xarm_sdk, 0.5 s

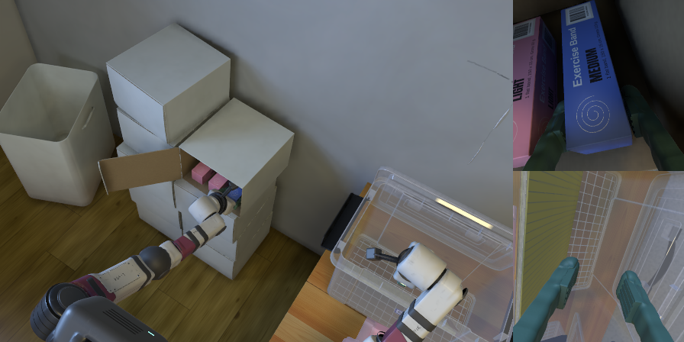R 629 -305 948, 50 5 -87, 86 9 50, 40. L 728 252 563, 81 2 -59, 3 -100 0, 44. Camera 9 -264 1911, 50 31 -80, 61 -79 7
right.set_servo_cartesian([629.0, -304.9, 948.4, 149.9, 0.1, 95.6])
right.set_gripper_position(339)
left.set_servo_cartesian([727.8, 252.1, 563.5, 179.8, -53.9, 1.7])
left.set_gripper_position(377)

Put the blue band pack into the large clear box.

right.set_servo_cartesian([634.7, -296.9, 955.6, 149.2, -4.0, 92.7])
right.set_gripper_position(679)
left.set_servo_cartesian([705.0, 251.0, 574.8, 179.9, -53.9, 1.7])
left.set_gripper_position(329)
